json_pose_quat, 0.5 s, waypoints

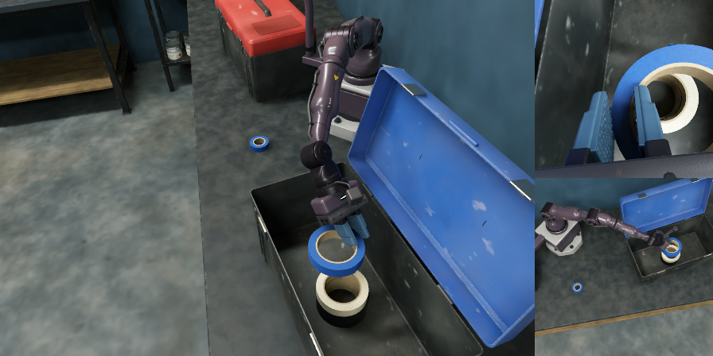R 588 278 201, 25 65 -71, 94 -35 0, 21. Camera 1076 476 889, -54 -46 -70, -58 81 -8
{"arm": {"position": [0.588, 0.278, 0.201], "rotation": [0.214, -0.761, -0.527, -0.311], "gripper": 0.021}}

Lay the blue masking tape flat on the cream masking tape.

{"arm": {"position": [0.592, 0.287, 0.157], "rotation": [0.220, -0.751, -0.541, -0.307], "gripper": 0.000}}
